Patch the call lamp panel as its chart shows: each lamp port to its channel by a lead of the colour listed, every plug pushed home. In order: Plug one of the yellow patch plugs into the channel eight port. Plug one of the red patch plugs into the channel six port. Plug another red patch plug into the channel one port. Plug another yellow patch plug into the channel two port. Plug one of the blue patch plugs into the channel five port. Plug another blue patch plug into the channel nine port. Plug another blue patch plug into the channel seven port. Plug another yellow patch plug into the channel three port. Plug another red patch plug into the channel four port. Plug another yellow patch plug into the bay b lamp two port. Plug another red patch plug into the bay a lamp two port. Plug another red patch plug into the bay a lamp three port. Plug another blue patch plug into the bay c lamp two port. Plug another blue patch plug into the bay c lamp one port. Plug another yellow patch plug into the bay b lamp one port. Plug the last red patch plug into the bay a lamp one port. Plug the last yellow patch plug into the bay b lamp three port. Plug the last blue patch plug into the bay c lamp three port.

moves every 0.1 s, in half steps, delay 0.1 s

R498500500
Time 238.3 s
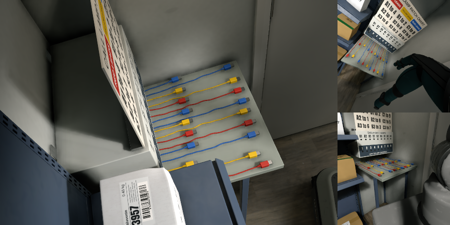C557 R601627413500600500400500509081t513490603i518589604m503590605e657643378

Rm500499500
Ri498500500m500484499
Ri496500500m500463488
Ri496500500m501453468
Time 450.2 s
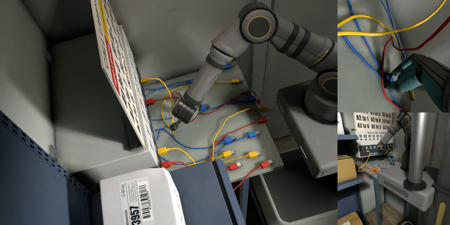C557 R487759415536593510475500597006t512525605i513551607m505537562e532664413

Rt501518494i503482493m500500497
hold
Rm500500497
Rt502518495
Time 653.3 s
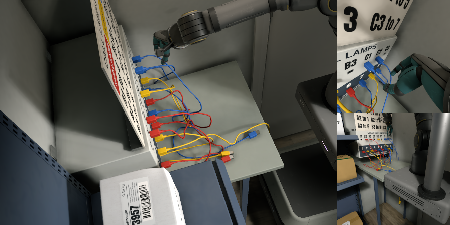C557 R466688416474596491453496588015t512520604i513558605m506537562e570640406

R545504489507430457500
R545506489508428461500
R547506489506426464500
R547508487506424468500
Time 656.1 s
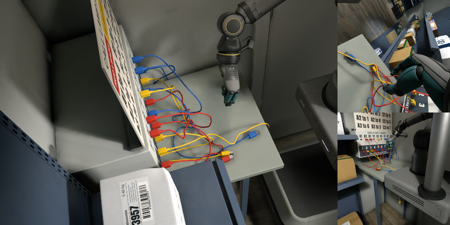C557 R510718394470595496516501401015t512520604i513558605m506537562e588654446

R504506498496490506500
hold
hold
hold
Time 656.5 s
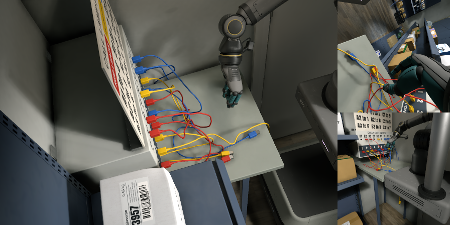C557 R510719394466594492523500403015t512520604i513558605m506537562e589657448

hold
B493500500
B479500500
B464500500
B452500500
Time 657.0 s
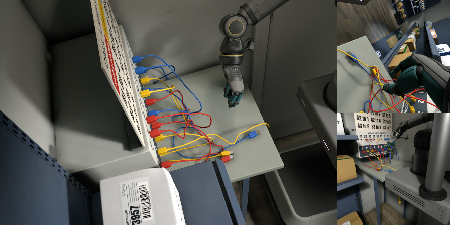C557 R513719394467594492523500403015t512520604i513558605m506537562e592657449

B444500499
B439500499
B438500499
B441500500
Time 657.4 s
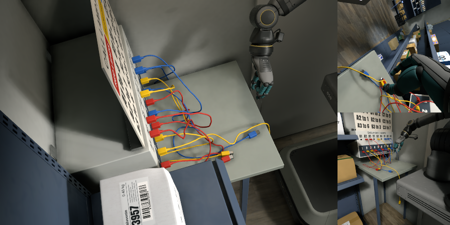C557 R535719399467594492522500403015t512520604i513558605m506537562e614657454

B449500500
B460500500
B474500500
B488500500
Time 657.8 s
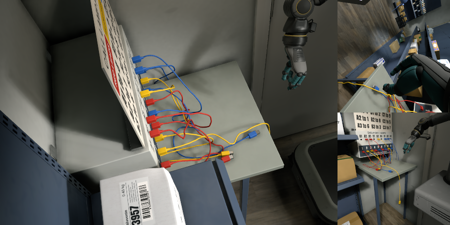C557 R557718404466594492522500402015t512520604i513558605m506537562e635657459

hold
hold
hold
hold
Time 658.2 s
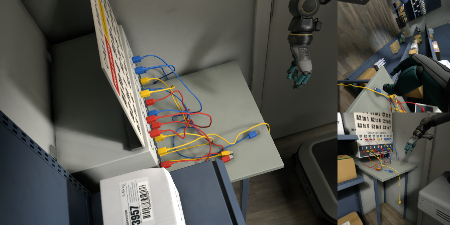C557 R559719405467594492522500402015t512520604i513558605m506537562e638657459

R500502500
R498510498e500510500
R498520498e500522500
R498534500e500536500
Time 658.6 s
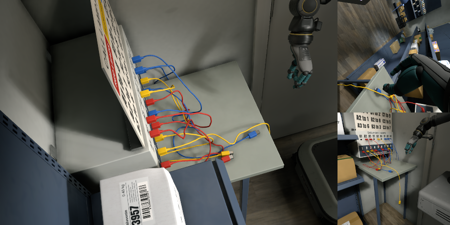C557 R559719405466594492522500402015t512520604i513558605m506537562e638657459

R498546500e500546500
R498560500e498554502
R500566500e498558502
R500566500e498558502
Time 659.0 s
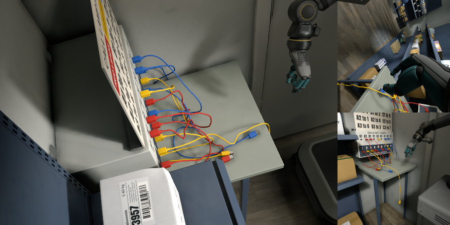C557 R559726405466594492522500402015t512520604i513558605m506537562e638664459

R500558500e500556500
R500556500e500556500
R498556500e500556500
R498554500e500556500
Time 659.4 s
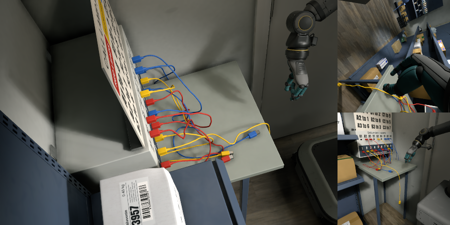C557 R559735405467594492522500402015t512520604i513558605m506537562e637673459

R498556500e500556500
R500554500e500556500
R500558500e500556500
R500556500e500556500
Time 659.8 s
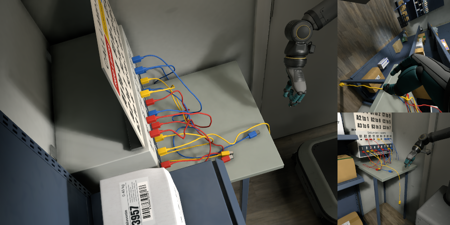C557 R559744405467594492522500402015t512520604i513558605m506537562e637682459

R500558500e500556500
R498554498e500556500
R498554500e500556500
R498554500e500556500
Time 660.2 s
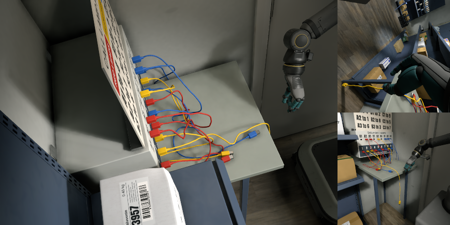C557 R559753405467594492522500402015t512520604i513558605m506537562e637690460

R500554500e502556500
R500556500e500556500
R500556500e500556500
R500554500e500556500
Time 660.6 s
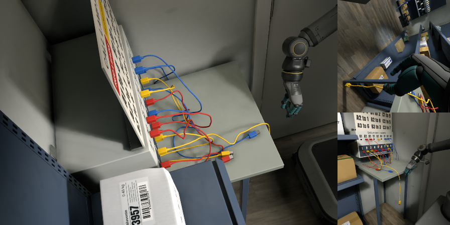C557 R559762405466594492522500402015t512520604i513558605m506537562e638699459

R500554500e500556500
R500548500e502554498
R498540500e502550498
R498528500e502536498
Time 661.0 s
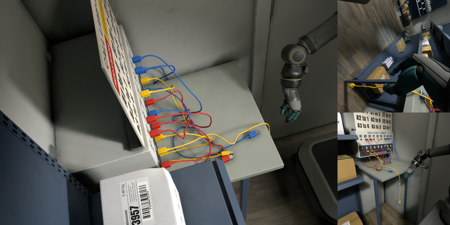C557 R559770405467594492522500403015t512520604i513558605m506537562e638708460

hold
hold
hold
hold
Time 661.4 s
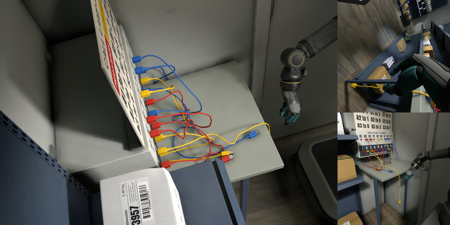C557 R559774405467594492522500402015t512520604i513558605m506537562e638712459

R500516498496498506500
R500536496495496514500
R500570496490494529500
R500602496485492543500
R500632494480490555500
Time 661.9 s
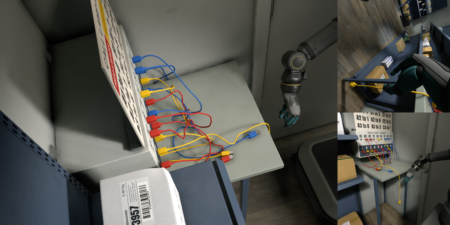C557 R559778404461591490524499403015t512520604i513558605m506537562e639715462

R499650490478488566500
R499656488480490567500
R499652486482492565500
R495638486488494555500
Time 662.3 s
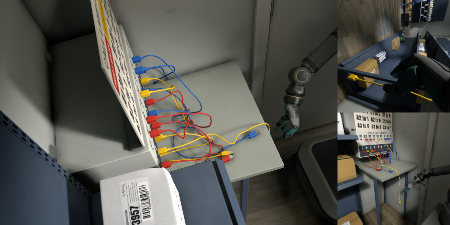C557 R558799403436573477530497405015t512520604i513558605m506537562e643737472

R493622486491496543500
R489600489494498528500
R489580491497498518500
R490560495499500510500
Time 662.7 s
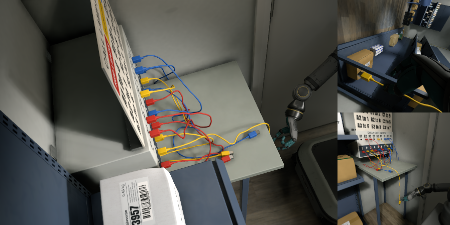C557 R556819402419552471533499406015t512520604i513558605m506537562e648764473

R494542496500500506500
R496524498
hold
R498504498500500500500
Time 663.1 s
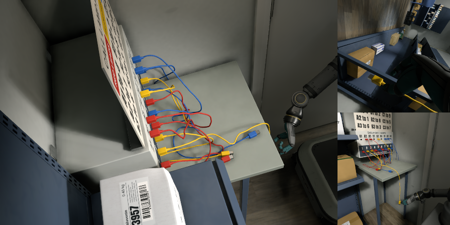C557 R555826401417547471533500406015t512520604i513558605m506537562e649773471

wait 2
R500500500
R498500500
R492504499500498500500
R482508495500496500500
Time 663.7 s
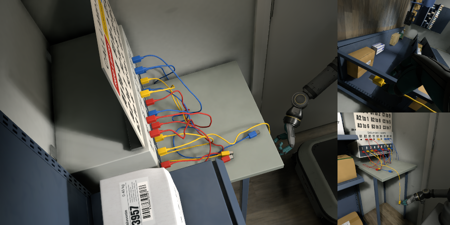C557 R554827401417547471533500406015t512520604i513558605m506537562e648773471

R471514492500494500500
R467520490500494500500
R469520490
R475518492
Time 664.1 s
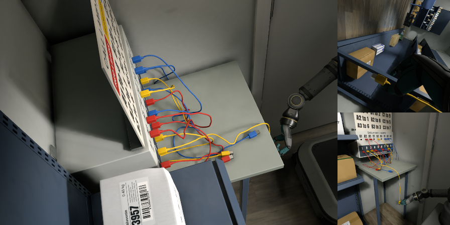C557 R551829400418547468536500407015t512520604i513558605m506537562e644775470

hold
hold
hold
Rt500502500i500497500
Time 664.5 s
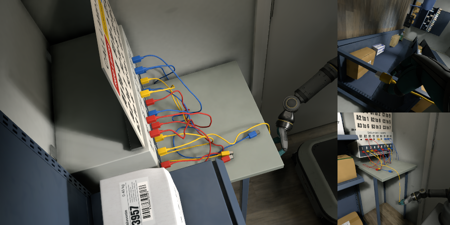C557 R548831399418547468537500407015t512520604i513558605m506537562e641777469

Rt500504500i500495500
Rt500504500i500495500
Rt500504500i500495500
Rt500504500i500495500
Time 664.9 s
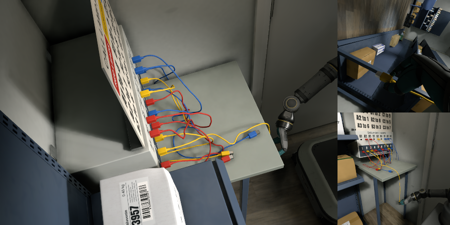C557 R548831399418547468537500407009t513524604i513554605m506537562e641777469

Rt500504500i501495500
Rt500501499i500497499
Rt501506498i501493497m500499499
Rt501511496i502489495m500500497
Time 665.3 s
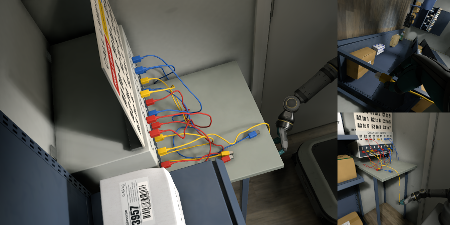C557 R548831399418547468537500407006t513525604i513551606m506537562e641777469

Rt501513496i502488496
Rm500500497
Rm500500497
hold
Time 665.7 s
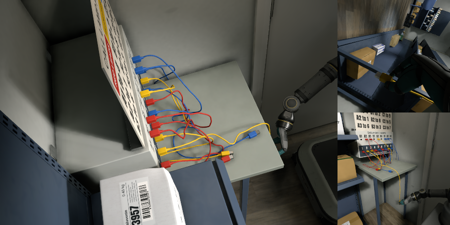C557 R548831399418547468537500407005t513526604i513550605m506537558e641777469

Rm500500497
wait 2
R502494502504500494500m500500498
R506486504507500484500
R514472507512504467500
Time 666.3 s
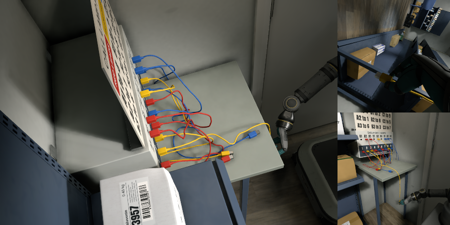C557 R548831399419549468537500407005t513526604i513550605m506537554e641777469

R521458511515508453500
R527442514518512441500
R529428516518518431500
R527418520515526427500
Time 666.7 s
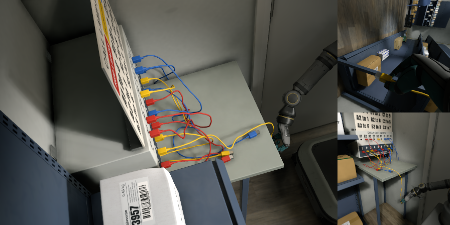C557 R552825401432570476533499405005t513526604i513550605m506537554e634759472

R526410522511534427500
R524406525511540429500
R522404527509544429500
R518402525506548431500
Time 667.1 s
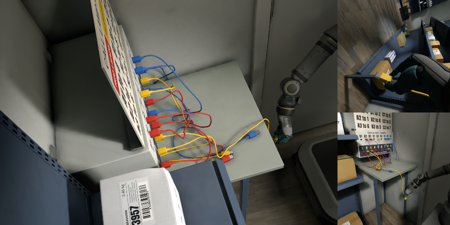C557 R557812405461592491514496401005t513526604i513550605m506537554e629732468

R512402527502550436500
R504402526496554438500
R498402526490556443500
R492402527484558443500
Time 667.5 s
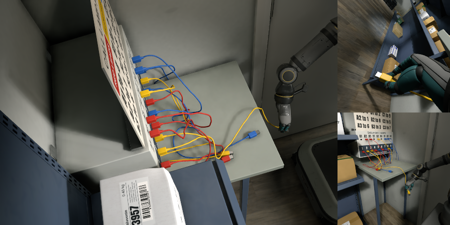C557 R560797410494600498485497401005t513526604i513550605m506537554e630716459

R488404527480558445500
R488408525481556449500
R487416523481552453500
R491434519485540461500
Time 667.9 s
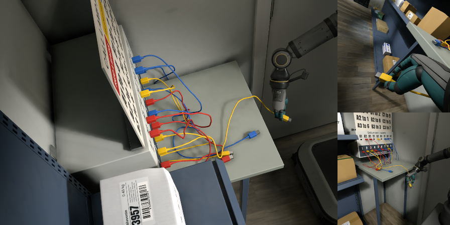C557 R560782413520597486454496411005t513526604i513550605m506537554e631709454

R493452514490530471500
R497472508t502512497m500501499
R498486504497508492500
hold
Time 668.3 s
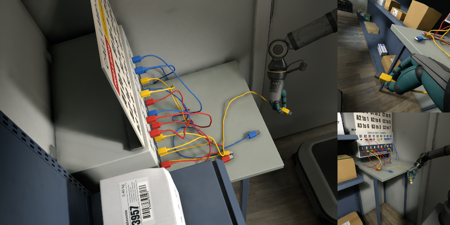C557 R559774415532592476440500420005t513526604i513550605m506538553e631706452

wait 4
R500500500
hold
hold
R500498500
R500492500e500490498
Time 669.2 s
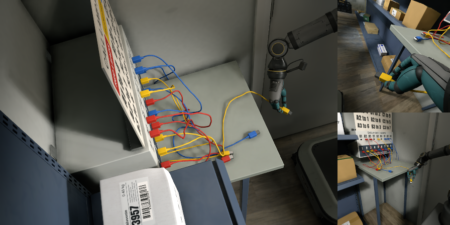C557 R559774415532592476440500420005t513526604i513550605m506538553e631706452

R500480500e500478500
R500466500e500464500
R500452500e500452500
R498440500e500444498
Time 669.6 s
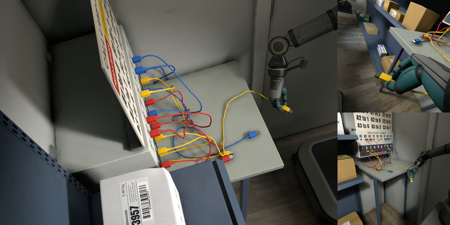C557 R559770415532592476440500420005t513526604i513550605m506538553e632704452

R498432500e502438496
R498430500e502438496
R500434500e502440498
R500438500e502442500
